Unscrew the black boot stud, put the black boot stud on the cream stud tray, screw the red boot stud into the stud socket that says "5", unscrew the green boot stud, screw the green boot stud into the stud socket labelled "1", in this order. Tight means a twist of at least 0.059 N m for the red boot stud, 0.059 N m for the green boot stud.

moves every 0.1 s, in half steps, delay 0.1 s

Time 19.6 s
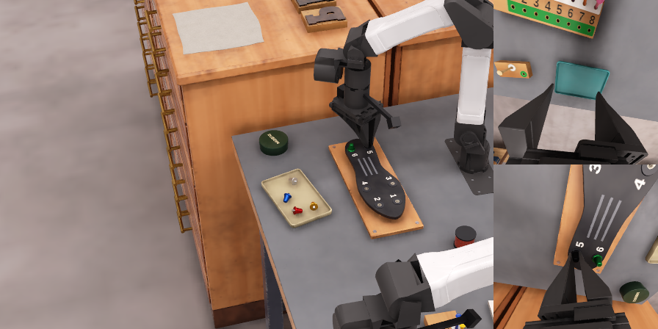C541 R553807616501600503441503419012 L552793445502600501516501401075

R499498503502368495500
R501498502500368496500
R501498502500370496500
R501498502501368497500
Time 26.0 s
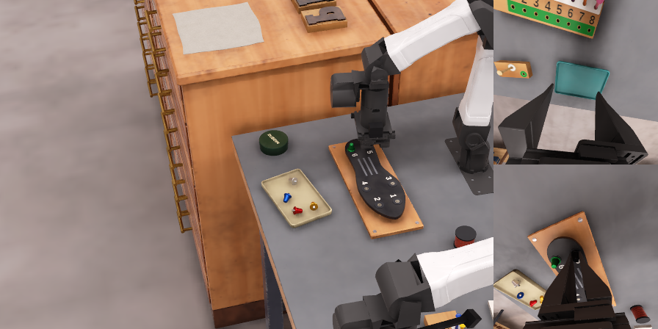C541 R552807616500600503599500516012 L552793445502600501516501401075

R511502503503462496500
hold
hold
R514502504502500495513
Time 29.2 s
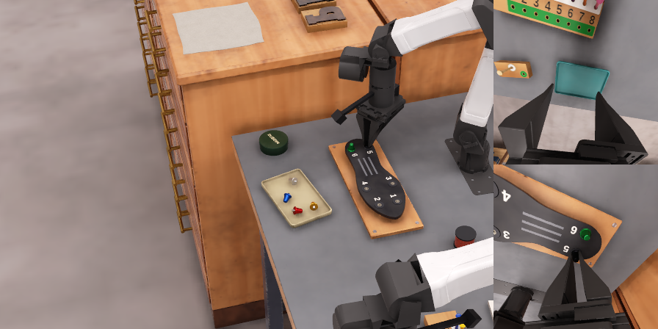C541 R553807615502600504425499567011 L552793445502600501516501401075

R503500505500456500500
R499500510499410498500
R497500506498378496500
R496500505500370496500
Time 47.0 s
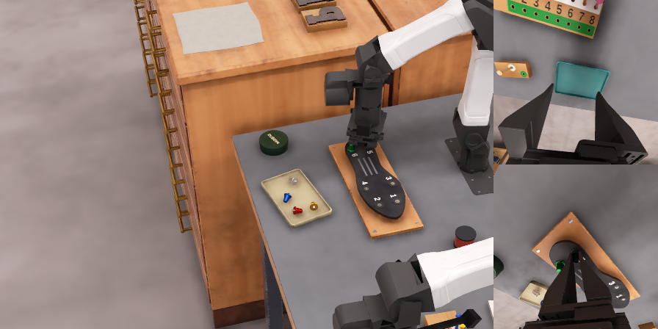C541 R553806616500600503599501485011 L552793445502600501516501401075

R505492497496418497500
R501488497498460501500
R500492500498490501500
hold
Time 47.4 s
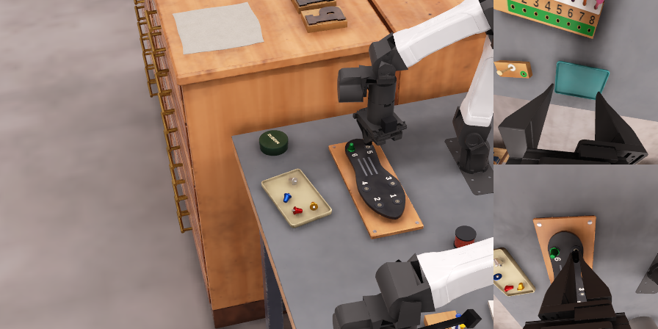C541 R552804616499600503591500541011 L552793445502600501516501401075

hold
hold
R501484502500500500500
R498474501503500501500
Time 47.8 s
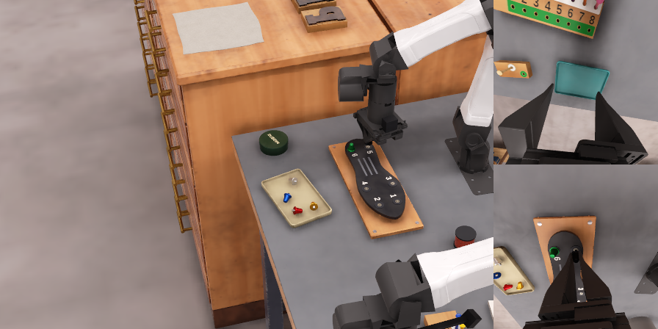C541 R553804616500600503591499541011 L552793445502600501516501401075

R487464489499502503500
R473462471497504506500
R446470447494506515500
R424488432495508521500
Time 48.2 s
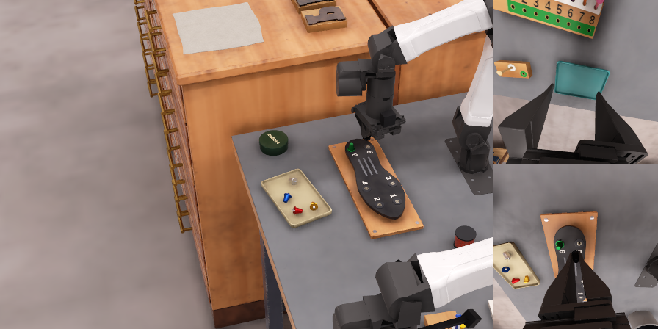C541 R548798611496600501592503539011 L552793445502600501516501401075

R412498427495512523500
R409498429496512525500
R409498433496512525500
R408502432493512524500
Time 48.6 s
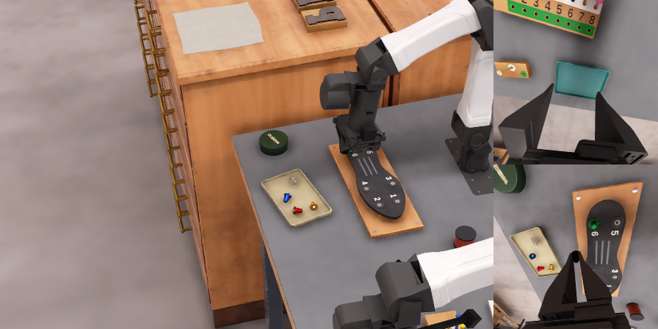C541 R535798600483599499593516534011 L552793445502600501516501401075

R414506433492512523500
R420510437492510523500
R435516447494508519500
R450522459495508516500
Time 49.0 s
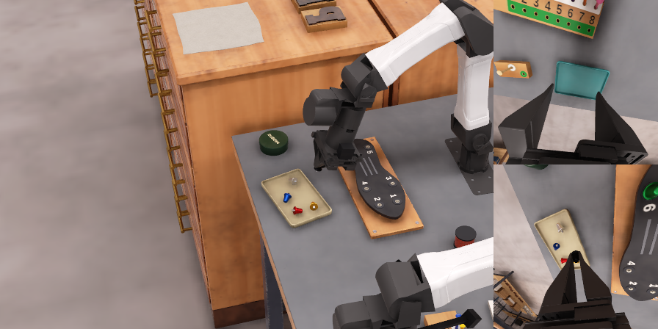C541 R520800588469595496592531526011 L552793445502600501516501401075

R468522474496506514500
R481520485496504514500
R494520494498502513500
R504520498499502510500
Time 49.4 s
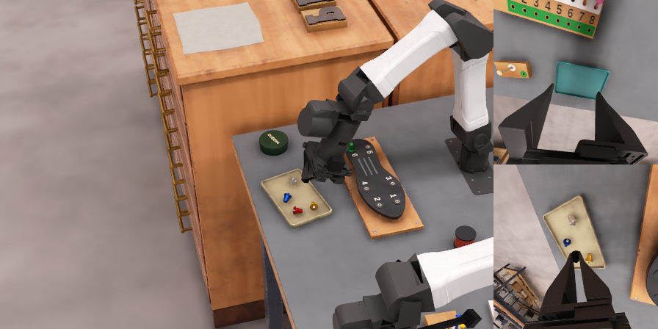C541 R514804583460591494589540522011 L552793445502600501516501401075

R504512500498500508500
R501502502498500508500
R499494498
hold
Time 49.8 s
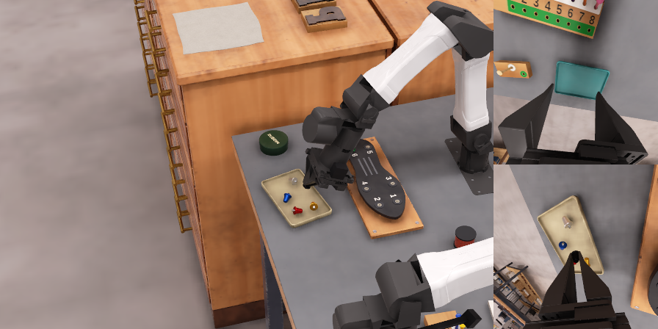C541 R515807584458590493588543522011 L552793445502600501516501401075

hold
R497498499499498507500
R496504497498496513500
R498516496498496517500
R503524496497496520500
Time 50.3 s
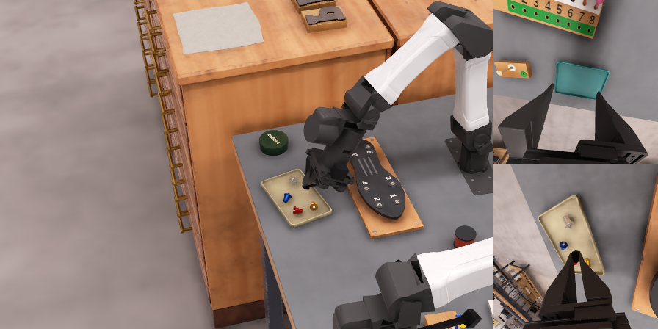C541 R514808583455589492586545522011 L552793445502600501516501401075

R504530495
R505528497500498509500
R501518497
R500514500
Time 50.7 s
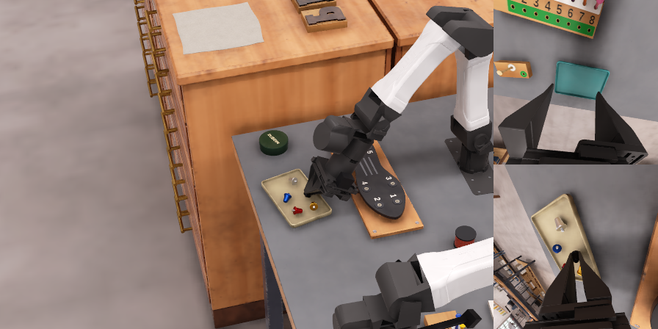C541 R515813583448585490582552523011 L552793445502600501516501401075

hold
R505514502
hold
hold
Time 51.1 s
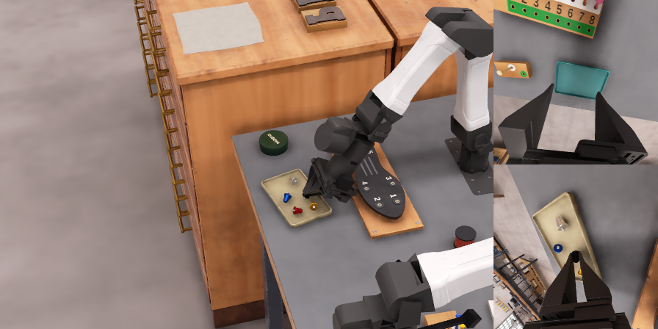C541 R515813583447584490581554522011 L552793445502600501516501401075

R505512502504498498510
R505512502504498498508
hold
hold
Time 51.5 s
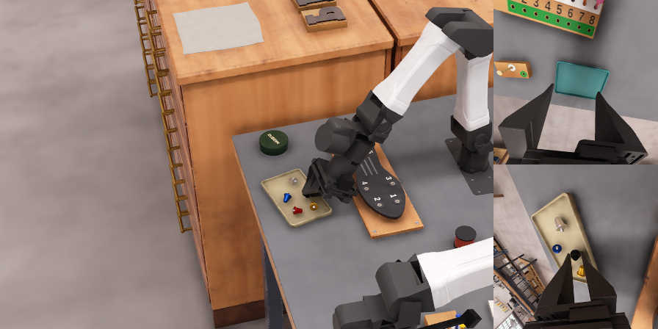C541 R515814583447584490581554523019 L552793445502600501516501401075

hold
hold
R503506501502500499500
R501492497500500500500
R498476496499502503500
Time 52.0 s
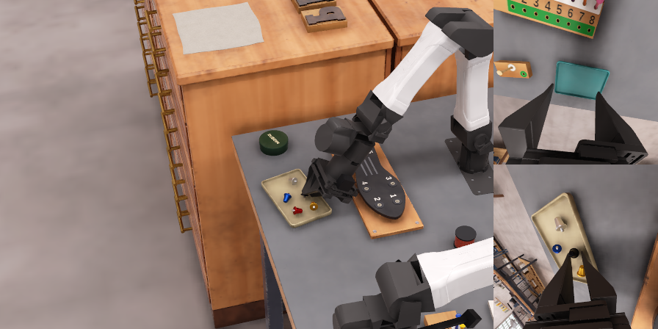C541 R515814583447584490581554523019 L552793445502600501516501401075

R503464496496506502500
R503456496493512499508
R494460489485528492500
R483472482474546482500
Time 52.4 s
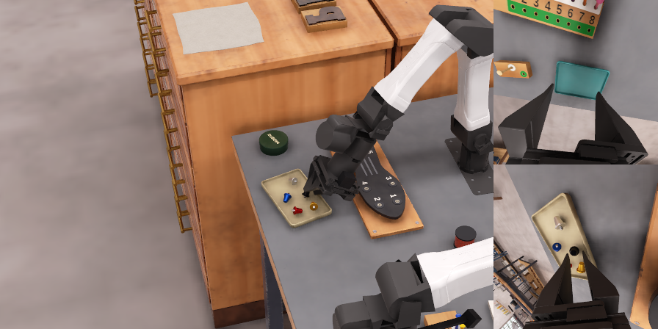C541 R516811583448585490583552519027 L552793445502600501516501401075

R474484478468566474500
R474496478467580468500
R480504479467588464500
R482506480471590463500
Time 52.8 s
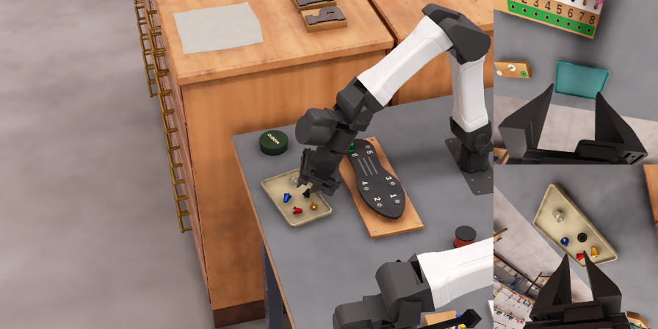C541 R512806578459591492588537470027 L552793445502600501516501401075

R485508481474592464500
R484508479477592467500
R487508480483592468500
R487508480486590471500
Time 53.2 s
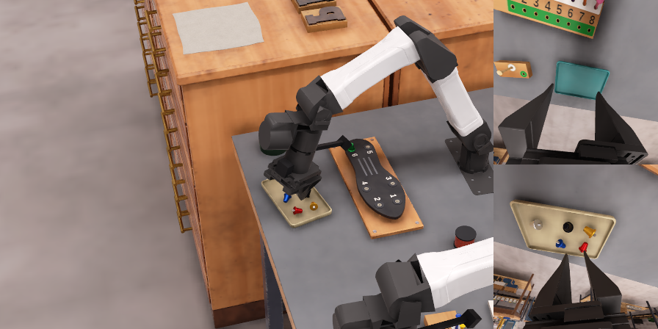C541 R509807575474596495564514425027 L552793445502600501516501401075

R490512482491576475500
R494518489494556481500
R498524496498530488500
R500526500
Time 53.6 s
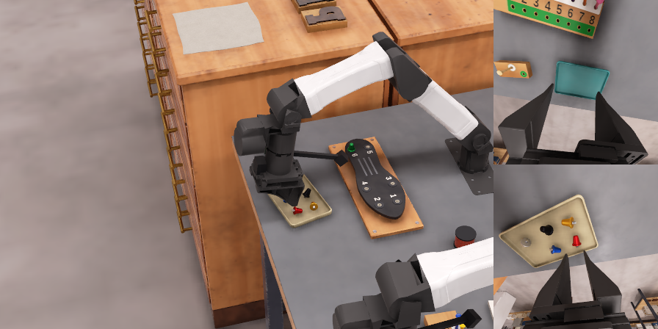C541 R507808571487599498522501402027 L552793445502600501516501401075

R502520499
hold
R504516503
hold
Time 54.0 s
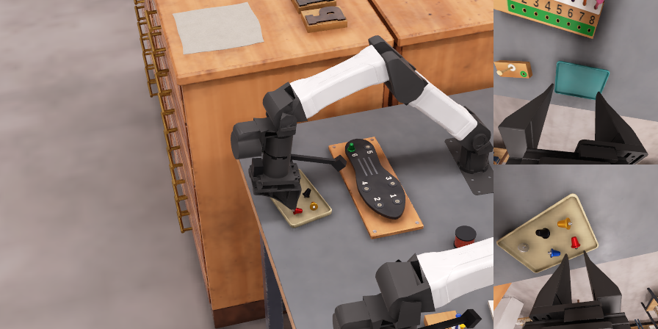C541 R506810571488599499517501402027 L552793445502600501516501401075

hold
R511510499502498495500
R516510496501494493500
R517522498502494492500
R513536495502494492500
R509538495
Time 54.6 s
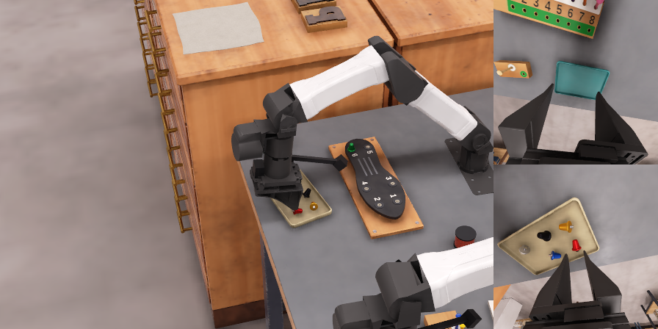C541 R508811571490600499520501402027 L552793445502600501516501401075

R506534494
R504526495
R504522495
R505516497501498497500
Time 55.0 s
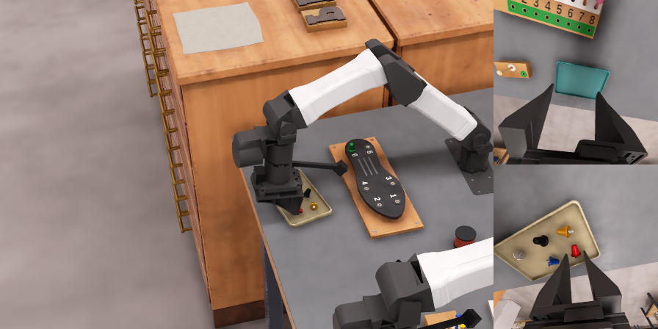C541 R508814570491600499520501402027 L552793445502600501516501401075

R504510500502498499500
hold
hold
R501504497500498500500
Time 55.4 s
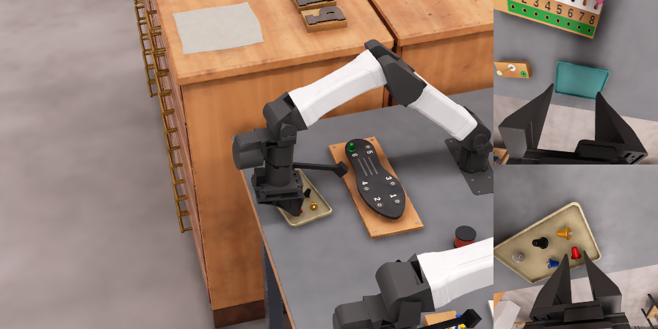C541 R508815571491600500520501402027 L552793445502600501516501401075

hold
R501504497500498500497
hold
R501504497500498500497
hold
R501504497500498500497
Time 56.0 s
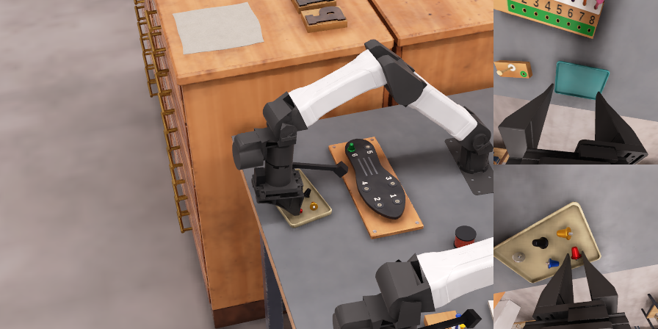C541 R508815571491600500520501402021 L552793445502600501516501401075

hold
R501504497500498500497
hold
hold
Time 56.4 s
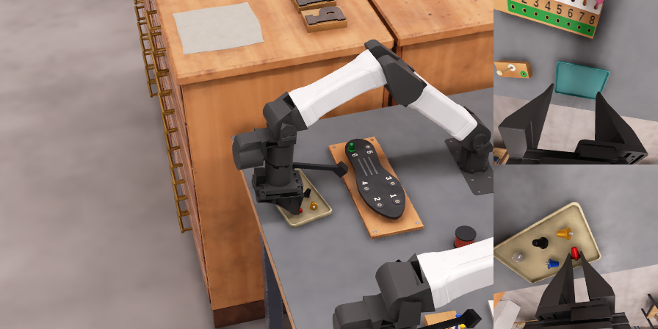C541 R508815571491600500520501402017 L552793445502600501516501401075

hold
hold
R498482496500498504500
R494460497499498507500
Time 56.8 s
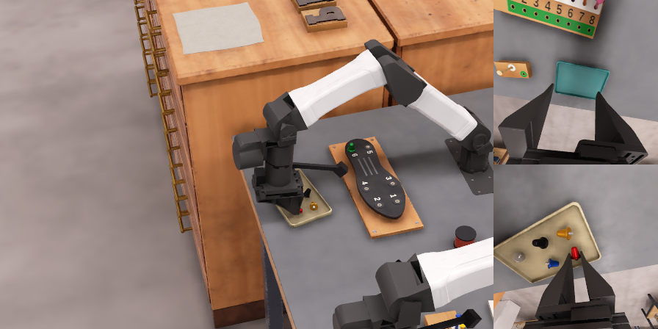C541 R508814571491600500520502402017 L552793445502600501516501401075

R495440498498498508500
R496426502497500511500
R507428512498498508500
R521438525498498505500
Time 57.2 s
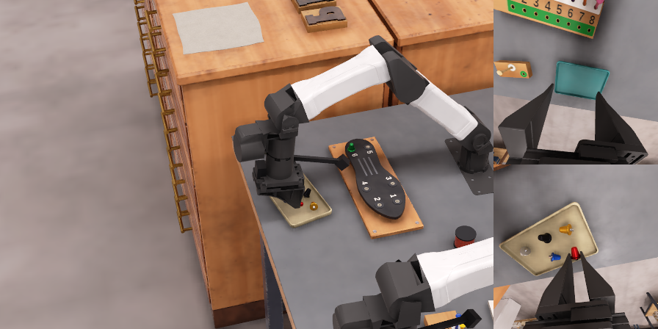C541 R509808571490599499520502402017 L552793445502600501516501401075

R533454539499498503500
R548470551500498500500
R562482560500498496500
R571488568501496493500
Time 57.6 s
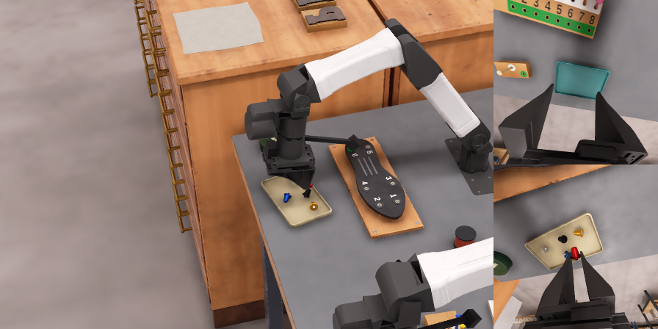C541 R516801579489599500521502402017 L552793445502600501516501401075

R576490573502496492500
R576492573502496492500
R572496570503496494500
R566502567503496494500
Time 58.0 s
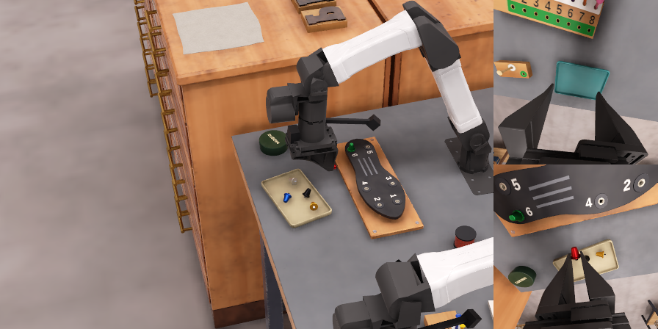C541 R531801594497600502523503403017 L552793445502600501516501401075

R554506553503496496500
R537510535
R522514520500498500500
R513516511
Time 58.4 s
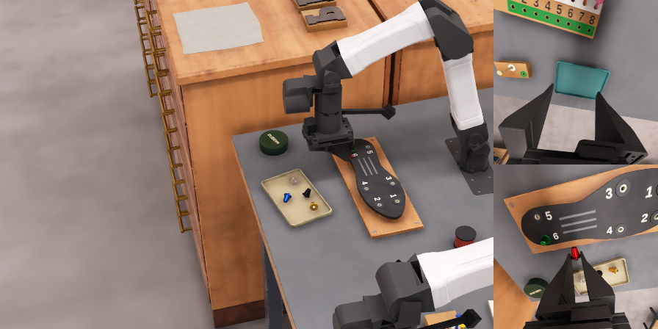C541 R539803600500600503525503403017 L552793445502600501516501401075

R506512506
R503508505
hold
hold
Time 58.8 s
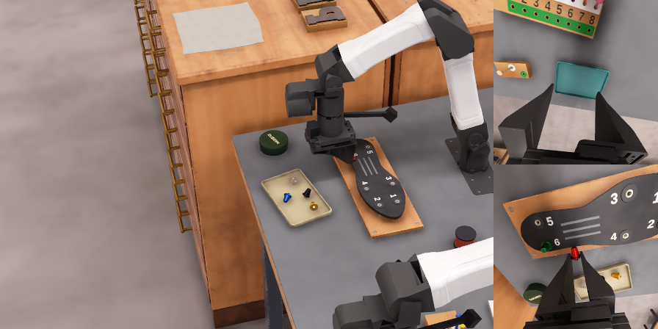C541 R540806601500600503525503403017 L552793445502600501516501401075

hold
R500500496499500503496
R501504490499500503509
R502512492498500501500
R503522494499500498500
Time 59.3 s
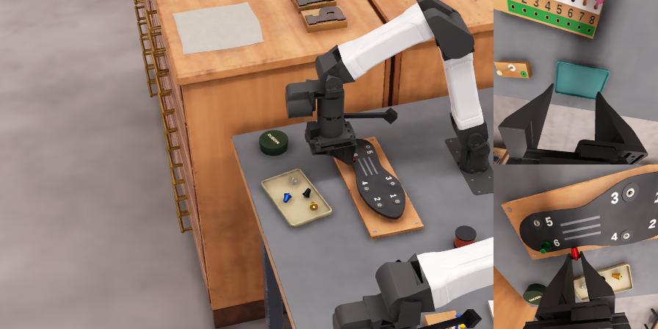C541 R540807600500600503525503403017 L552793445502600501516501401075

R503524494
R503526494
R507526496501500497509
R511526499500500496509
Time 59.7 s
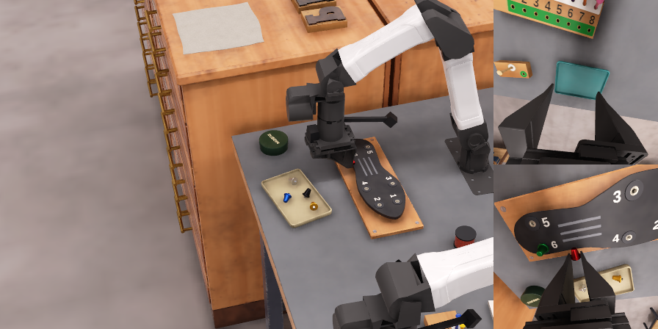C541 R539809600499600503525503403017 L552793445502600501516501401075

R513520500500500496509
R514512501499500498500
R517510502
R519508501
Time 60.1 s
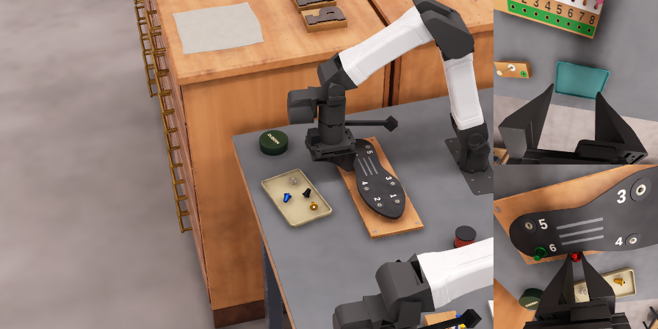C541 R540811601498600503525503403017 L552793445502600501516501401075

hold
hold
hold
R506498499500500496505
R501498497499498494500
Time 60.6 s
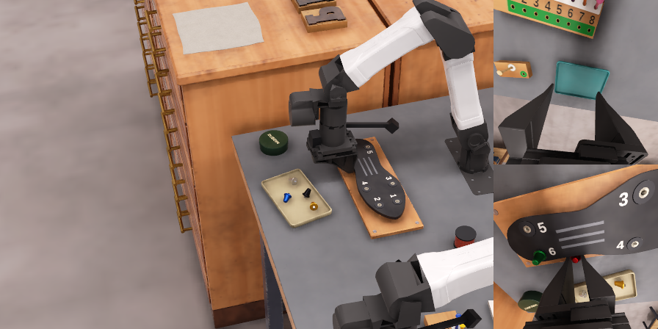C541 R540812601498600503525503403017 L552793445502600501516501401075

R489498492
R478496485
R475482484
R482460487
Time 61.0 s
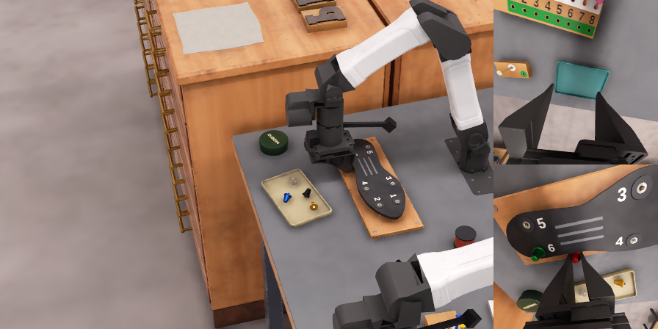C541 R538811599500600503525503403016 L552793445502600501516501401075

R490434494500496500500
R499420503502490504500
R514434513505466502500
R526454522510438501500
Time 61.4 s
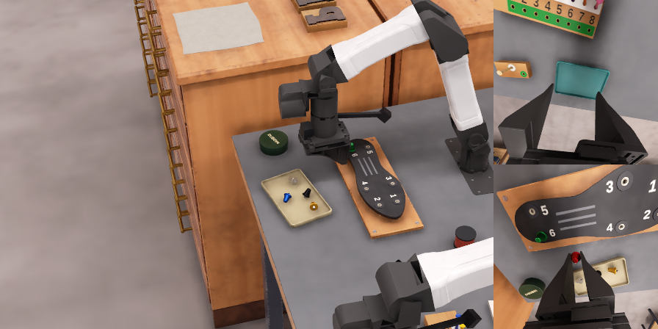C541 R537802599501600503528503404016 L552793445502600501516501401075

R526474527513418502500
R528486530514406501500
R530494534515400499500
R530498534516400496500
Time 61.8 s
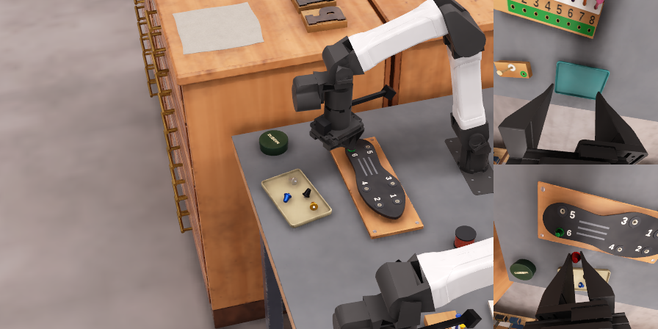C541 R542797604497599511574509434016 L552793445502600501516501401075

R533498535519400492500
R533498535519400489500
R532500537519406489500
R527504538518418490500
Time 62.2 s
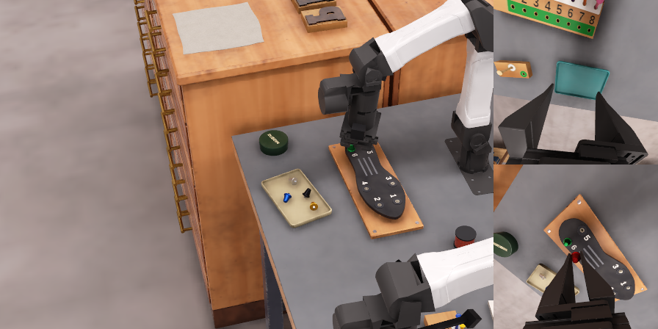C541 R548797611494598518599508493016 L552793445502600501516501401075

R522508531516432491500
R515512524511450492500
R510518518509468495500
R506524511505484497500
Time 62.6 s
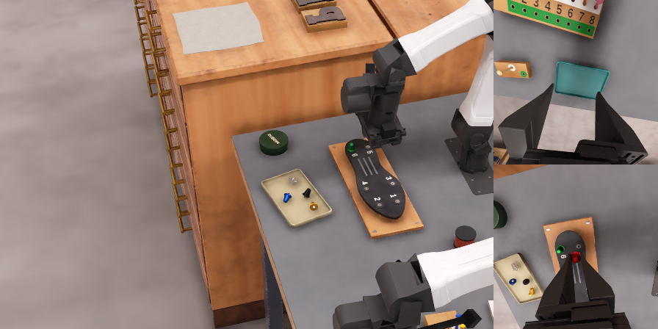C541 R552798615491597523595501531016 L552793445502600501516501401075

R504526507
R503524505502498499500
R503520505
R502516504
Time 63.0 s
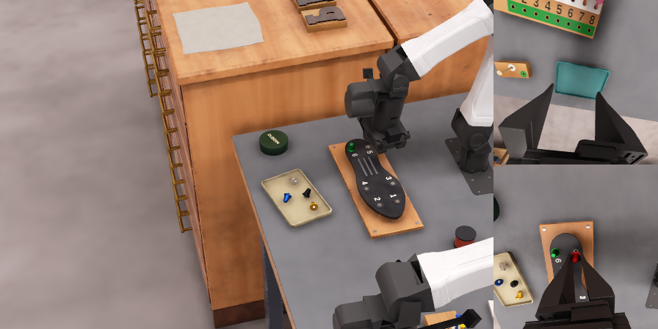C541 R552803616491597524593499538016 L552793445502600501516501401075

hold
hold
hold
R500510500504496498500
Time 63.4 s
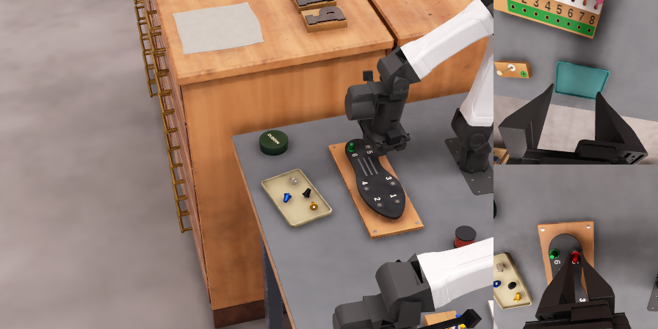C541 R552804616491597524593499538016 L552793445502600501516501401075

R499512498
R500516500506498499500
R500516500507500501500
R503516501508500502500
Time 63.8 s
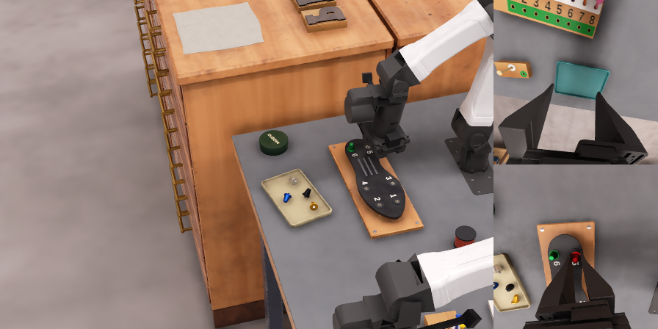C541 R552805616491596525592499539016 L552793445502600501516501401075

R501514502
R501514502505500502500
R501510502505506502500
R510506501504528498500
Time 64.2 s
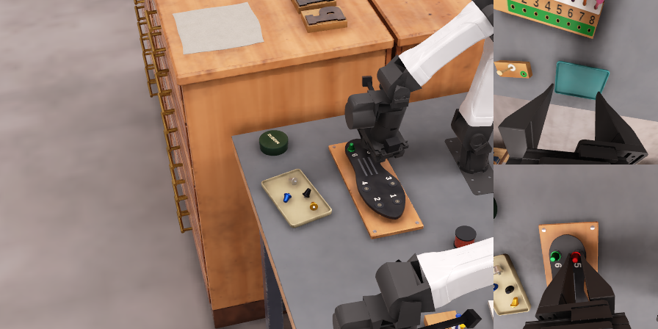C541 R551807615488595528592500539016 L552793445502600501516501401075

R507500501501554497500
R507502501500572496500
R505502497499580498500
R507502496498596501500
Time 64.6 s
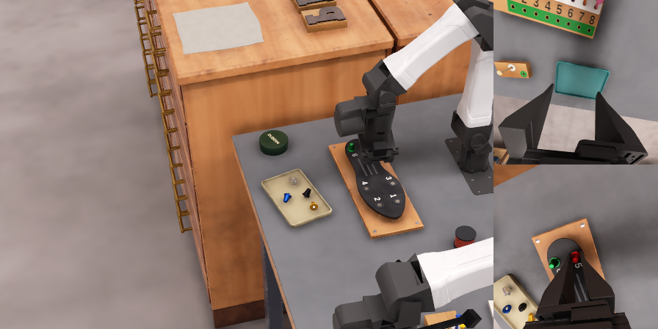C541 R552807616499595531600499505016 L552793445502600501516501401075

R508502498496610502500
R509504500497624499500
R507504501497628499500
R504504500497630499500
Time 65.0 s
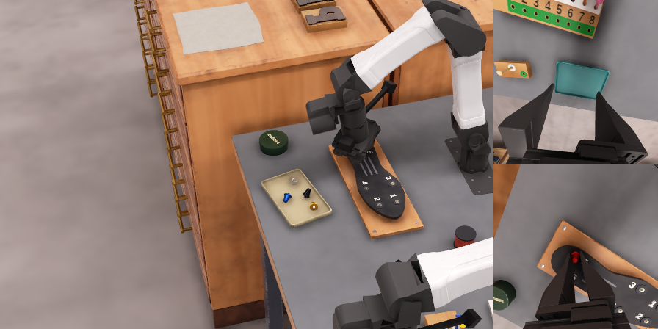C541 R553807616518595525579501438016 L552793445502600501516501401075

R503504496499630498500
R501504493499630498500
R498504492500630500500
R499504489499630503500
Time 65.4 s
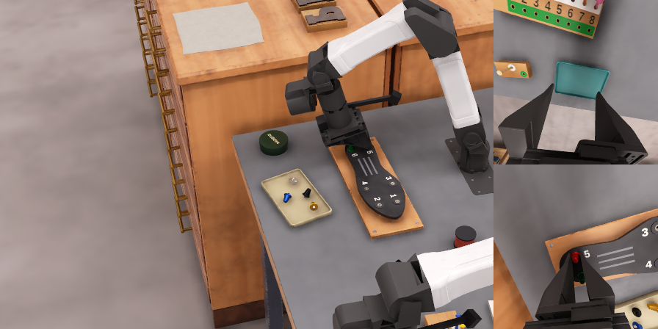C541 R554808616529596500495502400016 L552793445502600501516501401075

R499504489500628504500
R501504490500630504500
R501504493500630504500
R499504494500630504500
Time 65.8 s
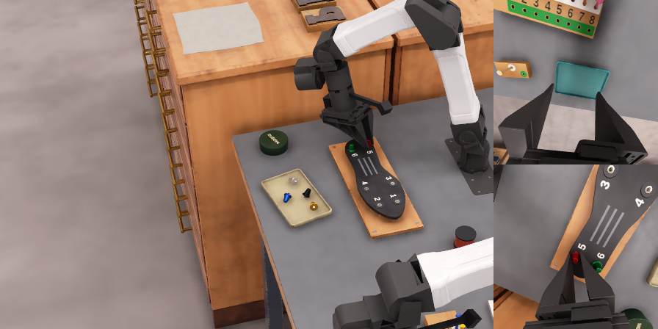C541 R554808615521596483429502429016 L552793445502600501516501401075

R495504496500630504500
R495504496500630504500
R494504497500630504500
R495504498500628504500
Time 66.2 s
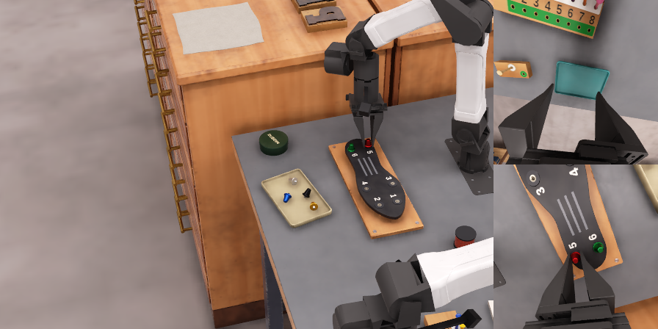C541 R554808615499597475400501507016 L552793445502600501516501401075

R496502500498620505500
R497502499497582504500
hold
R500502500
